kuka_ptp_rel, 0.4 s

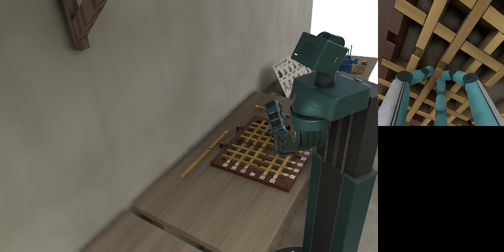R joints 113 41 69 -25 -75 -145, -189 -511 27, -5 -3 -100, 86 51 -6, 12, tips 0 -26 154, 8 5 148, -6 4 146. Torso joints 632. Base. Camera 772 709 1072, -28 -80 -52, -91 40 -12

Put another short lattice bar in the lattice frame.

PTP_REL {A1 -0.39, A2 2.48, A3 2.68, A4 -0.27, A5 -6.53, A6 0.28}
GRIP(23.9)
SET_thumb({thumb_x 0.0, thumb_y -5.2, thumb_z -0.4})
SET_index({index_x 10.1, index_y 5.2, index_z 2.6})
SET_middle({middle_x -9.4, middle_y 4.8, middle_z 3.1})
